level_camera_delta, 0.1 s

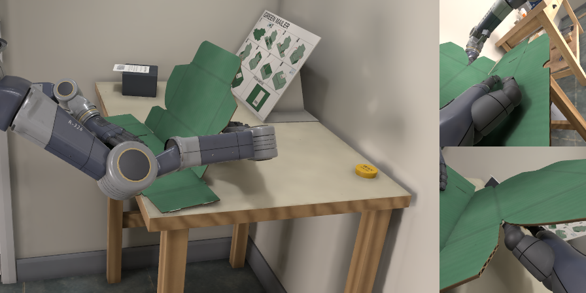R 78 574 1242, -4 89 46, -23 -45 86, 44, tips 73 89 63, 26 143 97, 4 153 102, -18 145 97, -40 124 84. L -212 638 1274, 32 92 -22, -74 39 54, 47, tips 52 -88 67, 23 -144 95, 1 -155 100, -23 -146 96, -39 -122 86. Base. Camera 1389, 4 40 92, 100 -9 0

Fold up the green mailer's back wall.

R494500497499498500507t503492512i500500500m500500500r500500500l499501498 L496516502505501511487t500500500i498500500m495506506r502504505l500500500 B500500500
